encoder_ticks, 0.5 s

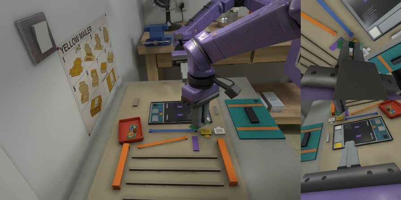R joints 123 54 40 103 15 -55 95, 494 -116 90, -2 89 -45, 100 2 0, 0. L joints 137 23 43 107 -31 -71 24, 462 105 66, 0 0 -100, -78 -62 0, 13. Torso joints 660. Base. Camera 522 568 449, 14 -82 -55, -99 -10 -10
3447,2659,2508,3225,2216,1418,3124,0,3607,2304,2540,3269,1697,1236,2319,13,660,0,0,2048

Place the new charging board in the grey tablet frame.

3448,2660,2508,3226,2216,1418,3125,0,3655,2073,2520,3218,1852,1352,2782,0,660,0,0,2048
